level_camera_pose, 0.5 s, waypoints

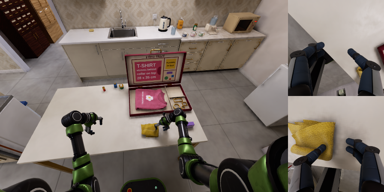R 140 901 422, -21 98 -2, 97 21 9, 51, tips 0 -35 146, 12 33 147, -12 33 147. L -338 754 359, 0 100 0, 57 0 82, 59, tips 0 39 145, 12 -37 146, -12 -37 146. Base. Head -6 49. Camera 937, 0 75 66, 100 0 0
R535725356479598498597521509051t500500500i500500500m500500500 L415688340500600500557500582059t500500500i500500500m500500500 B500500500 E500500

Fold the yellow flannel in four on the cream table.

R537725356479598498597521509051t500499500
